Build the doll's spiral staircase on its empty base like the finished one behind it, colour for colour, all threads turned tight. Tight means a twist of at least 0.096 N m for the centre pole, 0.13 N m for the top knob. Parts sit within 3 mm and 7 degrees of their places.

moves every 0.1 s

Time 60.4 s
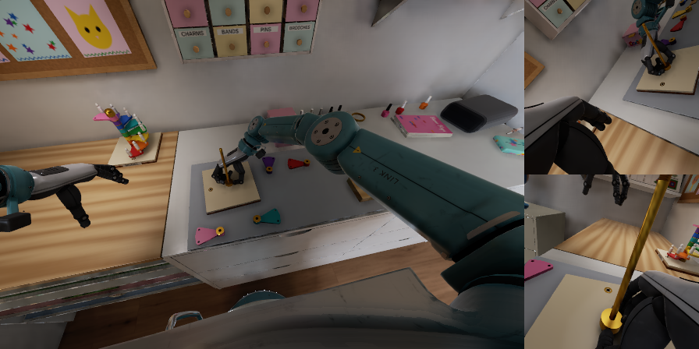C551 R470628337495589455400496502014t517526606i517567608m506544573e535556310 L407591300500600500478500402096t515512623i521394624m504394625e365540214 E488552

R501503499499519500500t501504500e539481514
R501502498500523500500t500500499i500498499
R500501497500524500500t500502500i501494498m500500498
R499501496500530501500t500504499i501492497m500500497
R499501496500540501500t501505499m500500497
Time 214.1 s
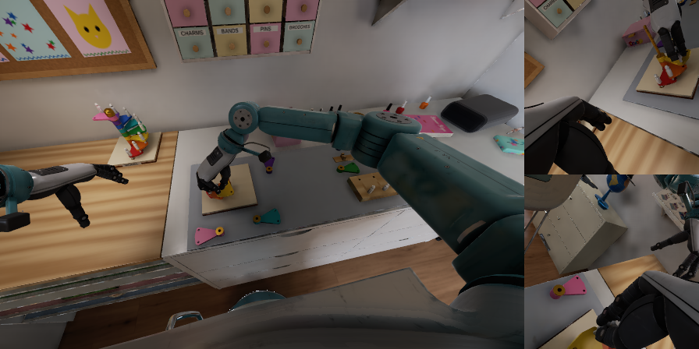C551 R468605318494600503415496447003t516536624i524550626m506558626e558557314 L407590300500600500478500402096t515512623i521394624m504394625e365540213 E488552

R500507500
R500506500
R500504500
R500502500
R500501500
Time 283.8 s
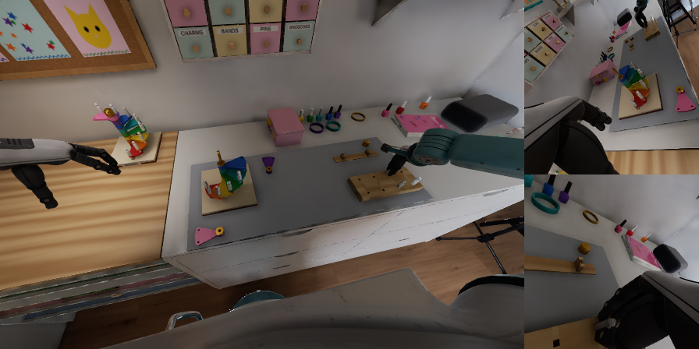C551 R613619347500600499561501579006t515535625i524556626m507555626e629538269 L407575300500600500432500426096t515512623i521394624m504394625e365540218 E488552

Rt500501500i499494500m500495500
Rt500504499i499498499m500498499
hold
hold
hold
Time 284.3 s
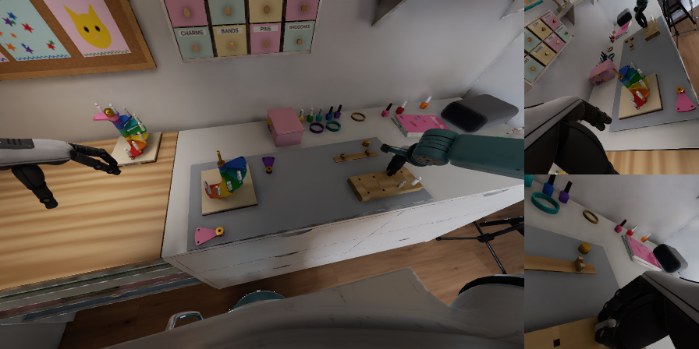C551 R613619347500600499561500579005t515535625i524556626m507554626e629538269 L407575300500600500432500426096t515512623i521394624m504394625e365540218 E488552

hold
hold
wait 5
R500497500
R499492500
R496483500500499500500
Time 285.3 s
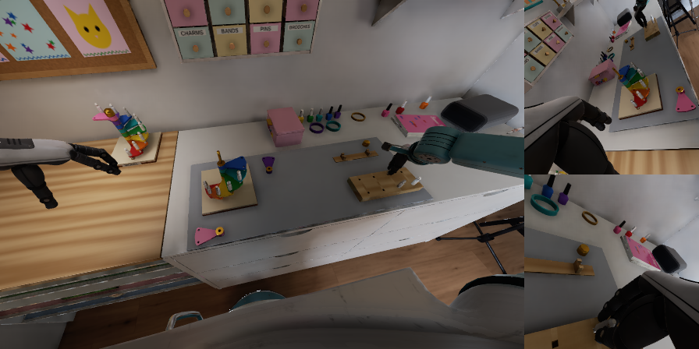C551 R613617346500600499561500579005t515535625i524556626m507554626e629538268 L407575300500600500432500426096t515512623i521394624m504394625e365540218 E488552

R491475499500498500500
R481468498500495500500
R471464497500491500500
R461466497500487500500
R454470496500485500500
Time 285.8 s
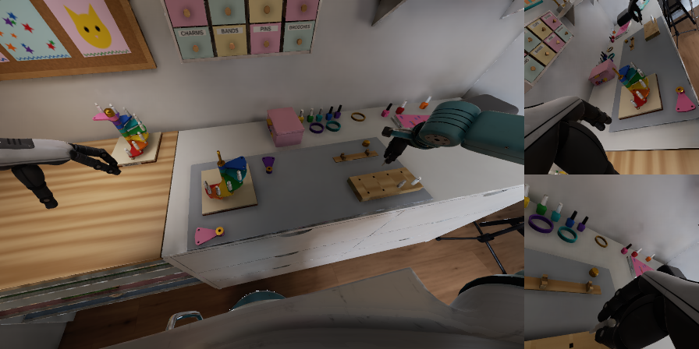C551 R598600345500600500548500588005t515535625i524556626m507554626e630537265 L407575300500600500432500426096t515512623i521394624m504394625e365540218 E488552

R450474496500482500500
R448478495499480500500
R447481495499479500500
R445483495500478500500
R445486495500477501500
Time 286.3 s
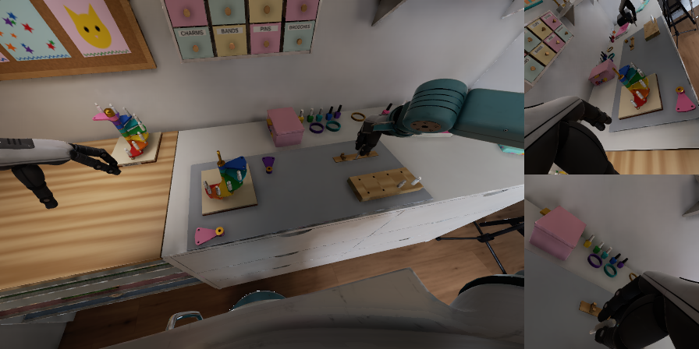C551 R570589342501600500512500599005t515535625i524556626m507554626e627533274 L407575300500600500432500426096t515512623i521394624m504394625e365540218 E488552

R445488495500476501500
R445489495500476501500e484486526
R444489495500476500500t500503499i500497499m499498499e480484527
R444491495500476500500e478484528
R444493494499476501500
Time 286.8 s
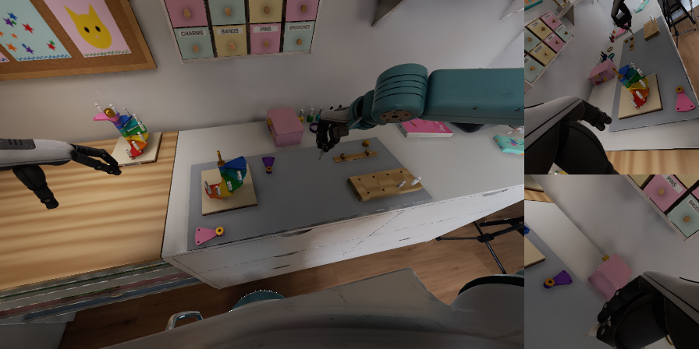C551 R540583339501600500468500595000t515538624i524554625m506552625e617526288 L407575300500600500432500426096t515512623i521394624m504394625e365540218 E488552

R444493495499477501500
R444494495500477501500
R444496495500479501500e465489527
R444498495500481500500
R447499495500483500500
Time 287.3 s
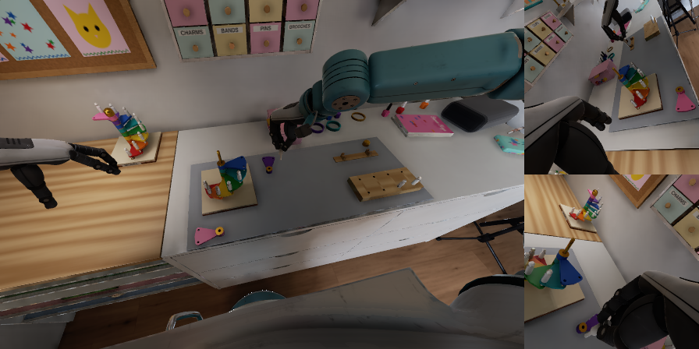C551 R510581336501600500434501575000t515538624i524554625m506552625e599520303 L407575300500600500432500426096t515512623i521394624m504394625e365540218 E488552

R451500495500485501500
R458502496500488501500
R464503497500491501500e471498512
R469504497500494501500
R475506497501496500500
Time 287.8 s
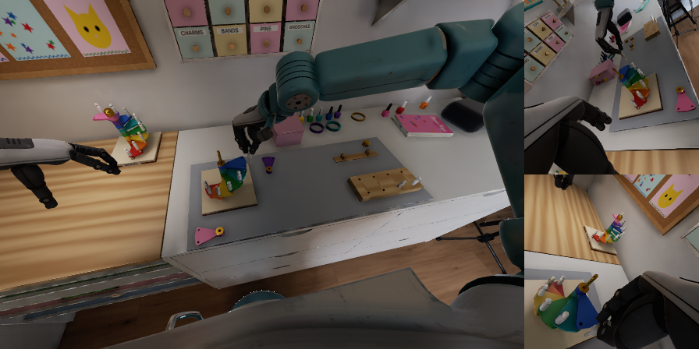C551 R490582334501600500421501562000t515538624i524554625m506552625e581519311 L407575300500600500432500426096t515512623i521394624m504394625e365540218 E488552

R483509498
R490511499
R496510500500500501500
R499507500
R500504500
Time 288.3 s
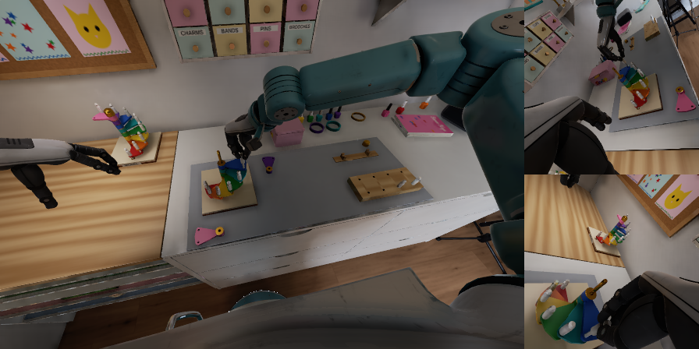C551 R486587334500600500421500561000t515538624i524554625m506552625e576522313 L407575300500600500432500426096t515512623i521394624m504394625e365540218 E488552

hold
R500501500
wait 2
R500500500
hold
R500499500501500500500
R501498500502500501500
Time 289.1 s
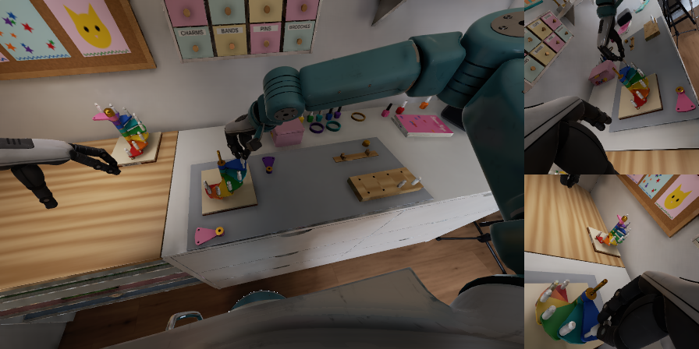C551 R486587334500600501421500561000t515538624i524554625m506552625e576522313 L407575300500600500432500426096t515512623i521394624m504394625e365540218 E488552

R501498500504500502500
R501498499505500503500
R501499499
R501500499502500501500
hold
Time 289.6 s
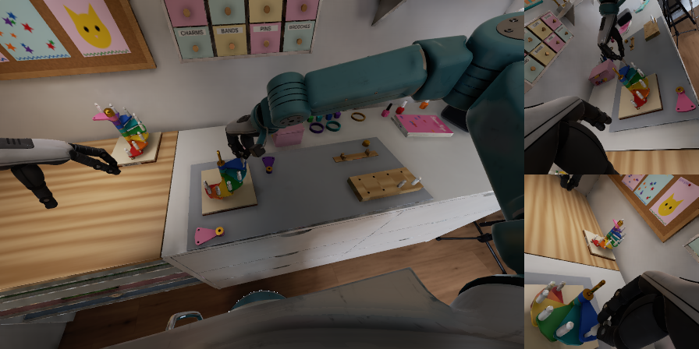C551 R486586334497600507421493561000t515538624i524554625m506552625e578523313 L407575300500600500432500426096t515512623i521394624m504394625e365540218 E488552

R500500500
hold
hold
R500501500
R500503500
R499505500
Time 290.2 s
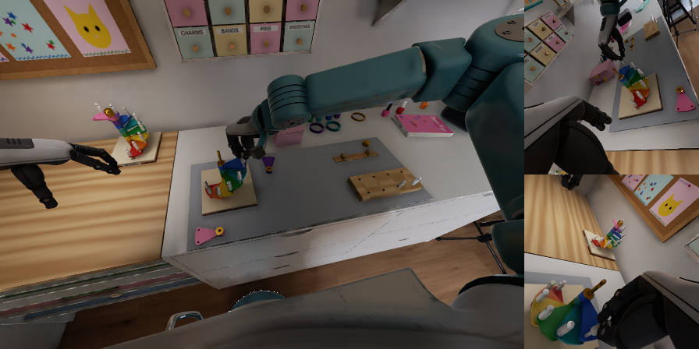C551 R486587334497600507421493561000t515538624i524554625m506552625e579524313 L407575300500600500432500426096t515512623i521394624m504394625e365540218 E488552

R499506501
R500506501499500500500
R500505501
R500503501
R500501501
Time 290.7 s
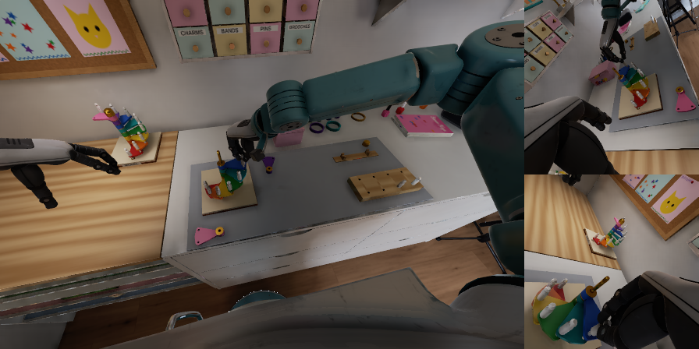C551 R486589334497600506421494561000t515538624i524554625m506552625e578525313 L407575300500600500432500426096t515512623i521394624m504394625e365540218 E488552

R500500501
hold
hold
R500500501
hold
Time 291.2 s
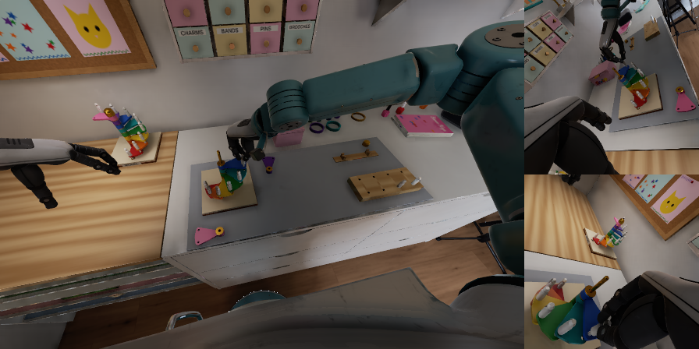C551 R486589335497600506421494561000t515538624i524554625m506552625e578525313 L407575300500600500432500426096t515512623i521394624m504394625e365540218 E488552

hold
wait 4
R501501499
R501503499
R500505500
R500506500e499500500
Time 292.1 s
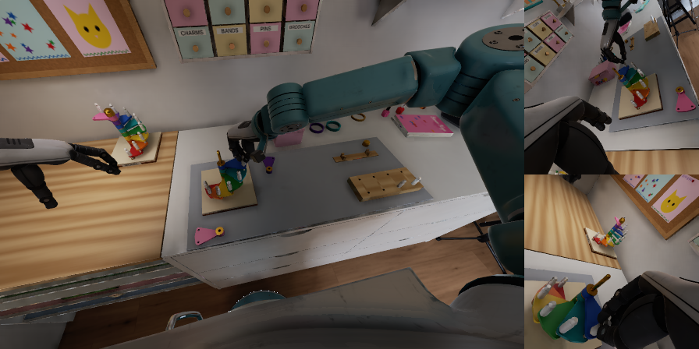C551 R486591335497600506421494561000t515538624i524554625m506552625e578526314 L407575300500600500432500426096t515512623i521394624m504394625e365540218 E488552

R500505500
R500503500
R500503501
hold
hold
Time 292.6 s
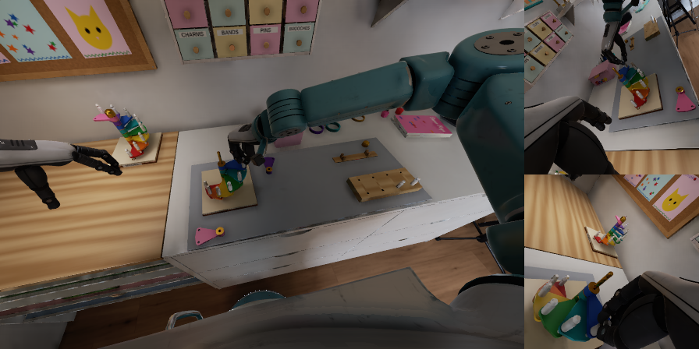C551 R486593335497600506421494561000t515538624i524554625m506552625e578527314 L407576300500600500432500426096t515512623i521394624m504394625e365540218 E488552

hold
hold
R500499500t500501500i499500500m501501500
Rt500494501i500506501m501508501
R500499500t500488501i501512501m500515501
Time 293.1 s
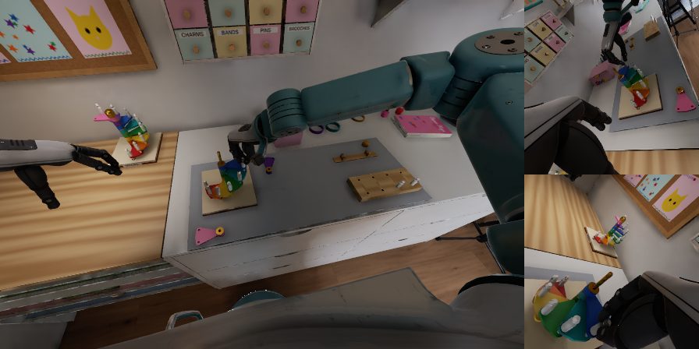C551 R486593335497600506421494561006t515536624i524557626m507556625e578527314 L406576300500600500432500426096t515512623i521394624m504394625e365540218 E488552

R500499500t500486500i500513500m500515500
R500496500i499511500m500511500
R500493500
R501487501
R505483504500498499500
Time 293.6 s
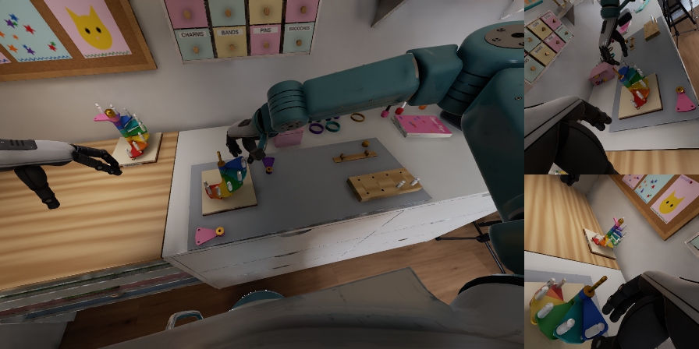C551 R486589336497600506421494561031t515524624i523570626m507569625e578525313 L406576300500600500432500426096t515512623i521394624m504394625e365540218 E488552

R514486513499492499500
R522494522499486499500
R525507525499481499500
R524517524499477499500
R522524523499474499500e509534501
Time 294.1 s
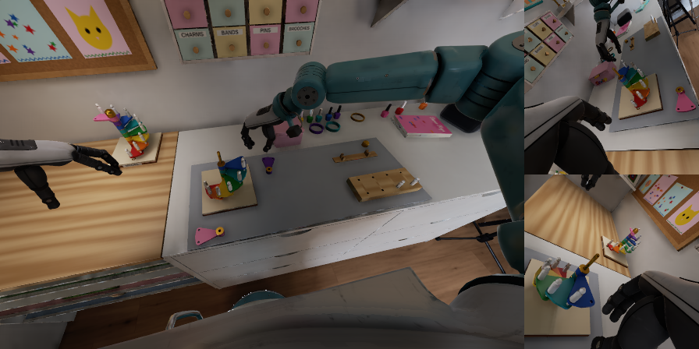C551 R498590347497600504406496533031t515524624i523570626m507569625e586526311 L406576300500600500432500426096t515512623i521394624m504394625e365540218 E488552

R520532521499471498500e501549503
R518540517498469497500e490550504
R513541512499471498500e482538504
R509540508500477499500
R505535506501485499500
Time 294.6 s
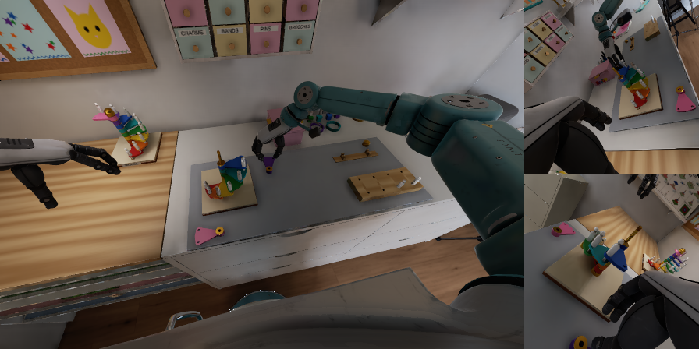C551 R505610354499600500401499487031t515524624i523570626m507569625e581547313 L407575300500600500432500426096t515512623i521394624m504394625e365540218 E488552

R503530504500491499500
R502523502
R501518501501498500500
R501511501
R500505500
